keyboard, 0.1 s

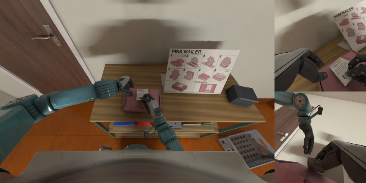R 34 481 271, -48 43 76, 1 -87 50, 0, tips 16 41 124, 22 50 125, 4 54 125. L -36 460 327, 32 94 9, -8 12 -99, 23, tips 15 -28 124, 21 -65 125, 4 -66 125. Base. Head 0 56. Camera 1357, 0 83 56, 100 0 0

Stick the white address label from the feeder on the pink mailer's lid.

R> f6 s3 L> d6 f4 i1 e1 l3
